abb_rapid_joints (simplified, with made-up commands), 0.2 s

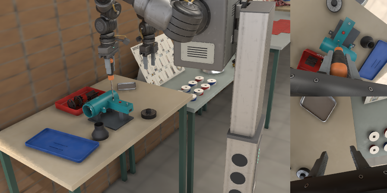R joints 89 44 -114 107 -66 -7 -18, 469 -321 151, 0 1 -100, -19 -98 0, 56. L joints 114 -6 -133 96 -43 20 -163, 499 23 249, -1 0 -100, -11 99 0, 29. Torso joints 885. Base. Camera -276 1201 791, 41 -80 -44, -90 -44 -4
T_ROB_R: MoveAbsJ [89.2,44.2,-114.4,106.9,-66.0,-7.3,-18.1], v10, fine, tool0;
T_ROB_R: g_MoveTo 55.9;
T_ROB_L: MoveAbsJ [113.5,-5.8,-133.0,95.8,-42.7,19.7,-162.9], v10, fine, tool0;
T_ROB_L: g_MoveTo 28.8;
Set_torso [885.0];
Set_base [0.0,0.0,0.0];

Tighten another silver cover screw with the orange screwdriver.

T_ROB_R: MoveAbsJ [89.2,44.2,-114.4,106.8,-66.0,-7.3,-18.1], v10, fine, tool0;
T_ROB_L: MoveAbsJ [113.3,-5.8,-133.2,95.8,-42.5,19.6,-163.5], v10, fine, tool0;
T_ROB_L: g_MoveTo 0.2;
